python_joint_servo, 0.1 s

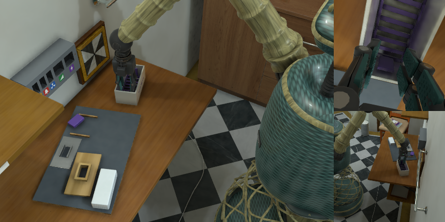R joints 147 -2 -9 109 11 -39 81, 702 -287 82, 0 0 -100, -99 11 1, 38. Torso joints 506. Camera 468 756 1142, 4 -65 -76, -100 -6 0
arm.servo_j([2.558, -0.039, -0.161, 1.907, 0.193, -0.675, 1.417])
arm.gripper.move(0.038)
torso.move(0.506)

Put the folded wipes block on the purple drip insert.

arm.servo_j([2.595, -0.049, -0.156, 1.897, 0.185, -0.723, 1.435])
torso.move(0.505)
